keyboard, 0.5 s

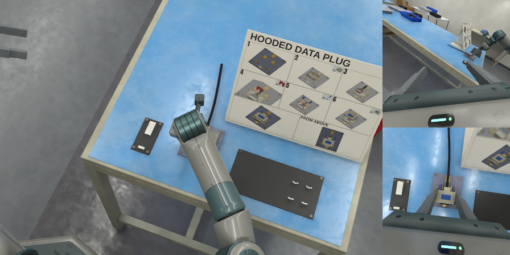R 33 1313 635, 11 94 31, 94 0 -35, 59. L -477 1165 876, 92 38 8, 25 -43 -87, 128. Base. Camera 2102, 0 89 46, 100 -1 0

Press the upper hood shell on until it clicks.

R> f5 x12
